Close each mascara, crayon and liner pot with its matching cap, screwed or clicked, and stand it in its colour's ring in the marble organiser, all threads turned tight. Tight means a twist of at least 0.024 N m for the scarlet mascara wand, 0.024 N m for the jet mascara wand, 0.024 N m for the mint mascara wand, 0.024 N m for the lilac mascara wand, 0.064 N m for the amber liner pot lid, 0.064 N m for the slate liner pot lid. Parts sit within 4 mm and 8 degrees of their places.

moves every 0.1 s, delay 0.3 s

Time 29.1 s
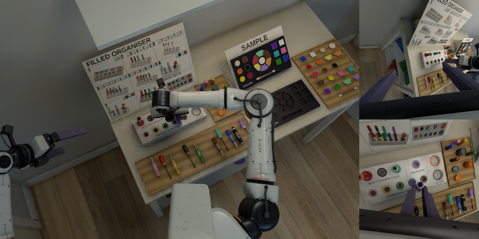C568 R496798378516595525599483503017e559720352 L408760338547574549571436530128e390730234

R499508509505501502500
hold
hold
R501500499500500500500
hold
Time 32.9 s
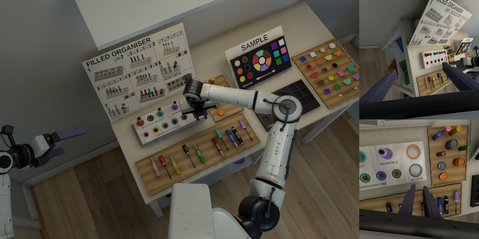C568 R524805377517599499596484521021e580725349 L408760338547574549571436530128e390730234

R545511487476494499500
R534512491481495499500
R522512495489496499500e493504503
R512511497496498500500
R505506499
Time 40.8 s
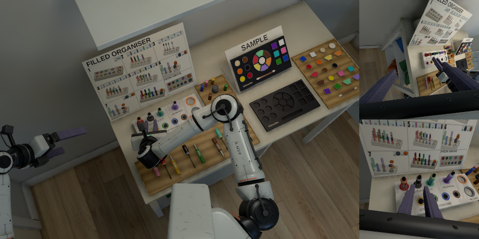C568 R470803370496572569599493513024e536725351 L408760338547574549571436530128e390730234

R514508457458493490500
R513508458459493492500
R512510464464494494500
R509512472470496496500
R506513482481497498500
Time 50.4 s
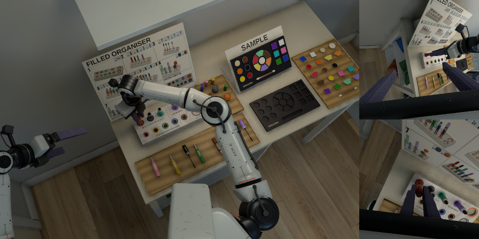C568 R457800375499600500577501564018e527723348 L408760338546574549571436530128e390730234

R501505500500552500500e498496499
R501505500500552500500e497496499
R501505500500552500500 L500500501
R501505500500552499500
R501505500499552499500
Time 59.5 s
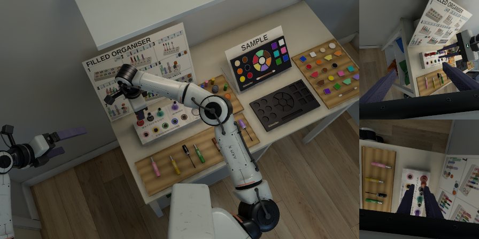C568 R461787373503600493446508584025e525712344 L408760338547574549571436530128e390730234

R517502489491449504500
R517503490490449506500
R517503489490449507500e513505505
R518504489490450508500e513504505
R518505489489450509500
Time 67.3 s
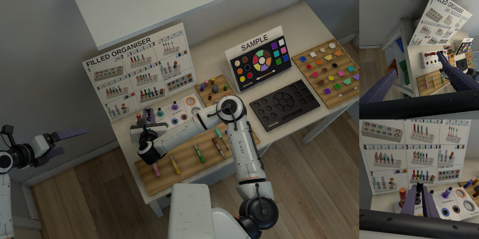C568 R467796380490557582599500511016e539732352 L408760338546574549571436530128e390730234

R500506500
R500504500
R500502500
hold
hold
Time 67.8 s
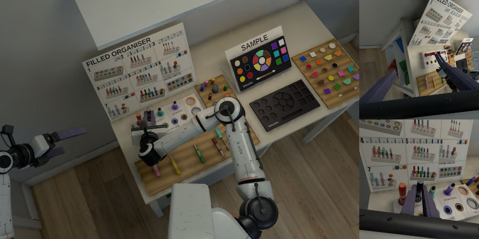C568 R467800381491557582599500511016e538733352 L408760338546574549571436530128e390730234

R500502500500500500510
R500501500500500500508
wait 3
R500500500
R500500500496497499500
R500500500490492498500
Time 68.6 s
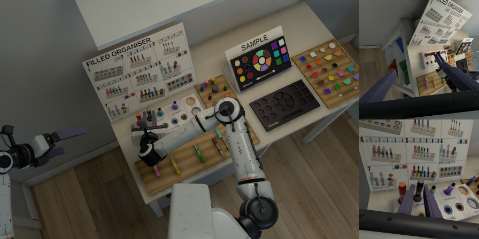C568 R467800381490557582599500512024e538734352 L408760338546574549571436530128e390730234

R501500501483487496500
R501500500476481493500
R500499500474478492500
R499499500476479491500
R499499500479481490500
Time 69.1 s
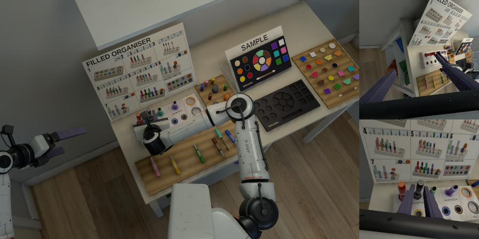C568 R468801381481576562595498531024e551729353 L408760338547574549571436530128e390730234

R499500500483484490500
R500500499486486490500
R500501499487487490500
R500501500489487490500
R500501500490488490500
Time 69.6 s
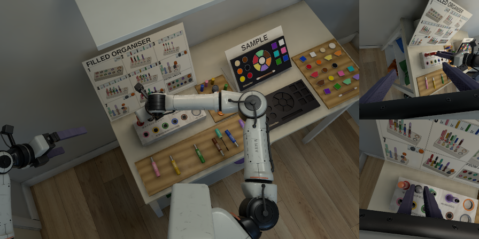C568 R467800381483596523579500561024e553726353 L408760338546574549571436530128e390730234

R500500499492490491500
R500500499493491492500
R501501500495494494476
hold
R500500500
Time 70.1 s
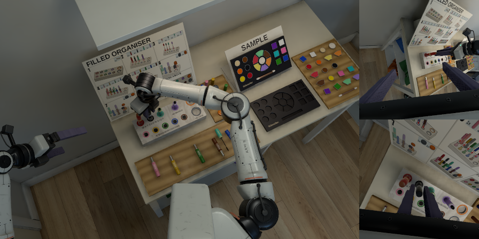C568 R467800380496600503566500575024e541727352 L408760338546574549571436530128e390730234

hold
R500500500500507500500
R500502500500520500500
R500503501500533500500
R500504500500544500500
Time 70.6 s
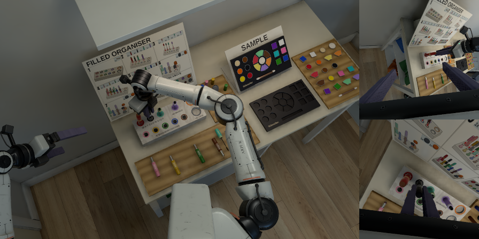C568 R467800380500600500564500577016e537728351 L408760338546574549571436530128e390730234

R500505500500550500500
R500505500500552500500e499497500
R500505500500552500500e500495499
R501505500500552500500
R501505500500552500500
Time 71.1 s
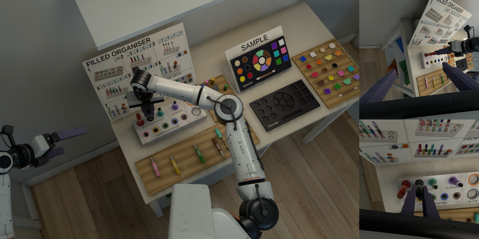C568 R467801380500600500599500512016e536727351 L409760338546574549571436530128e390730234

R500505500500553500500
R500505500500553500500
R500505500500552500500
R501505500499552500500
R501505500499552500500
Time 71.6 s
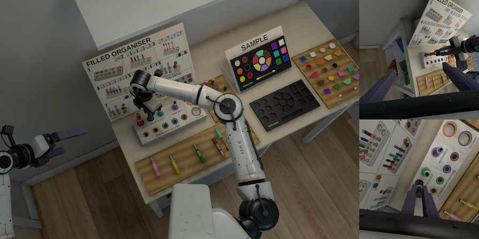C568 R467801380500600501555501417016e536725351 L408760338546574549571436530128e390730234

R500505500500552500500e499496499
R500505499500552500500
R500505500500552500500
R500505500500553500500
R500505500500553500500
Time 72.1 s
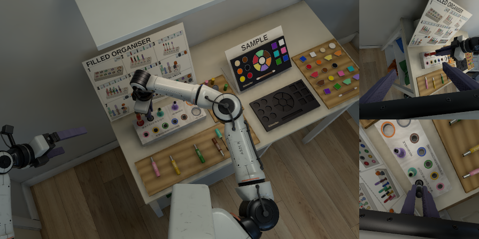C568 R467801381500600500469500405016e535724350 L409760338546574549571436530128e390730234

R500505500500552500500
R500505500500552500500
R500505500500552500500e499496499
R500505500500552500500e499493498
R500505500500552500500e500497499
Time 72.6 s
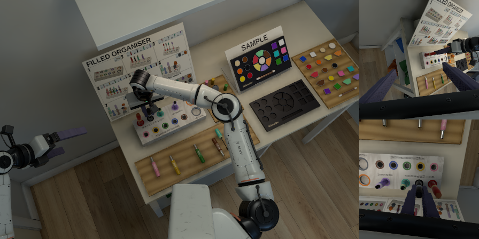C568 R467801381500600500401500485016e534722350 L409760338546574549571436530128e390730234

R500505500500552500500e501498499
R500505500500552500500
R500505500500553500500
R500505500500553500500
R500505500500547500500
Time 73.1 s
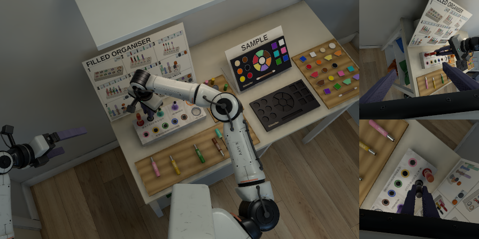C568 R467801381500600500426500568016e534720349 L409760338546574549571436530128e390730234

R500505500500539500500
R500505500500526500500
R500505500500511501500
hold
R500505500500500500500
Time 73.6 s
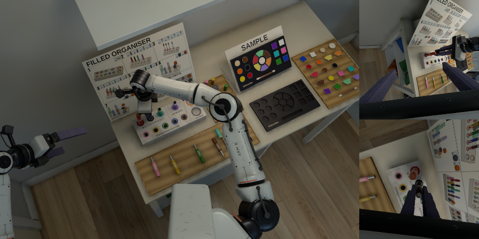C568 R467801381500600500503500600016e533718349 L408760338546574549571436530128e390730234

hold
hold
R501503500
R501501500500500500510
R500500500500500500508
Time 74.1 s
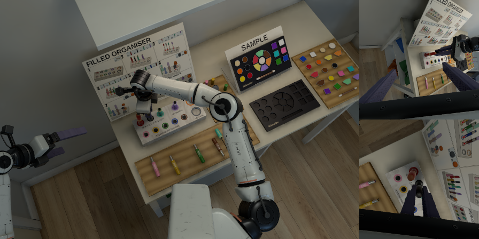C568 R467801381500600500508500600016e533718349 L408760338546574549571436530128e390730234

hold
hold
R500500500500498500500
R500500499500487500500
R500499499500473500500
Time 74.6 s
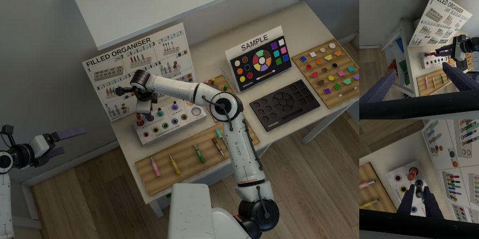C568 R467801381500600500509500600024e533717349 L408760338546574549571436530128e390730234

R500499500500460500500
R501500501500452500500
R500501500500449500500
R500501500500448500500e500501500
R500500500500447500500
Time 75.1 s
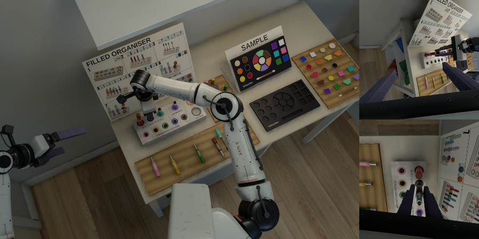C568 R467801380500600500461500592024e534718349 L408760338546574549571436530128e390730234

R500499500500447500500
R500500500500448500500
R500500501500448500500
R500501500500448500500
R500500500500448500500
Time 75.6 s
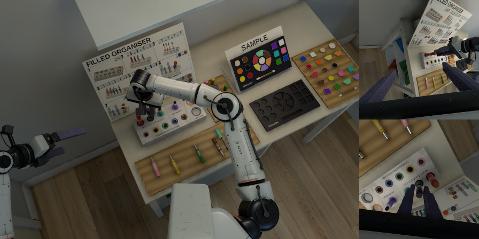C568 R467801380500600500400500507024e535721350 L408760338546574549571436530128e390730234

R500500500500447500500
R500500500500449500500
R500501499500457500500
R500500500500467500476
R500500501500481500500
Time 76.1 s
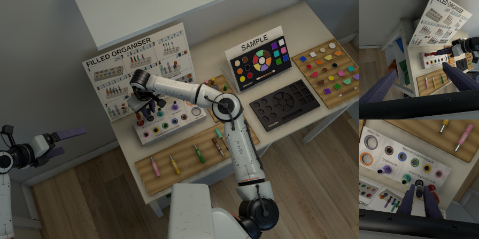C568 R467801381501600500433500426024e535723350 L408760338546574549571436530128e390730234

hold
R500500500
hold
hold
R500500500500502500500
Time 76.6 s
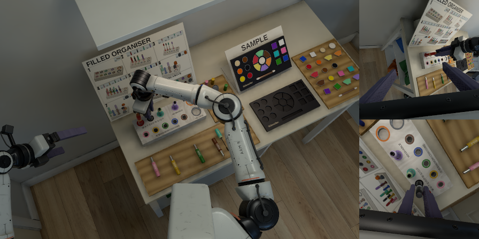C568 R467801381501600500469500405016e535724351 L408760338546574549571436530128e390730234

R500502500500514500500
R500504500500527500500e499497499
R500506500500539500500e499497499
R500508500500548500500e499498499
R500509500500552500500
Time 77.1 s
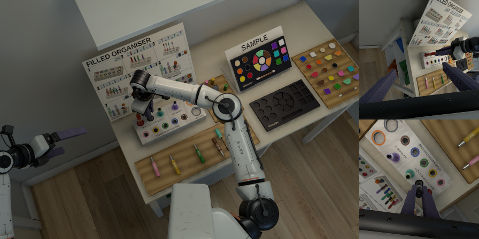C568 R467801381501600500455500411016e535724351 L408760338546574549571436530128e390730234

R500510500500553500500
R500510500500553500500
R501511500500552500500
R501511500500552500500
R501511500499553500500
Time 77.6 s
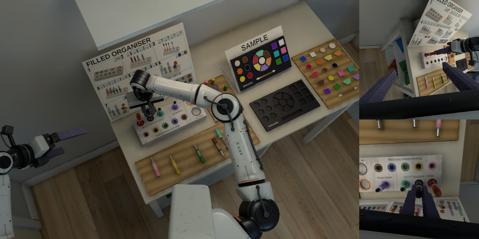C568 R467801381500600500401500483016e534722350 L409760338546574549571436530128e390730234

R501511500499553500500
R501511499499552499500
R501511499499552499500
R501510499499551500500e497496499
R501510499499544500500
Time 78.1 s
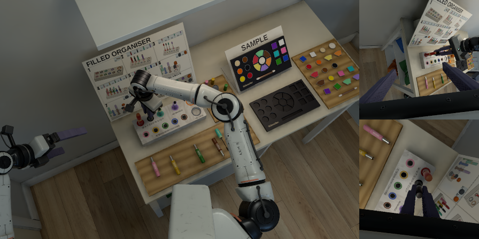C568 R467801381499600500433499574016e534720350 L409760338546574549571436530128e390730234

R501510500499534499500
R501510500499519499500
R501510500500507500500
hold
hold
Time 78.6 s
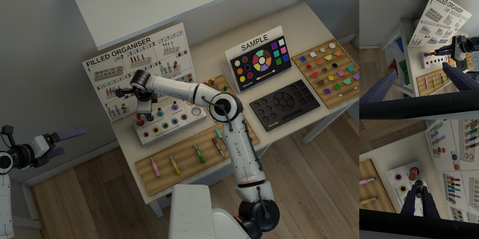C568 R467801381500600500506500600016e533718349 L409760338546574549571436530128e390730234

R502505500
R502501500499500499510
R501501500499500499508
hold
hold
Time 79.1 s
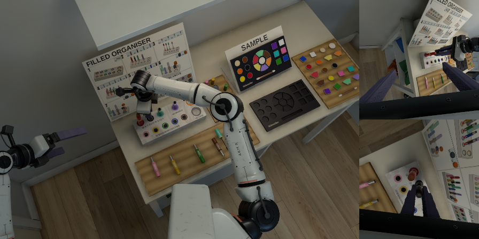C568 R467801381499600500508500600016e534717349 L408760338546574549571436530128e390730234

hold
hold
R500497500
R500488500
R500478500500498500500
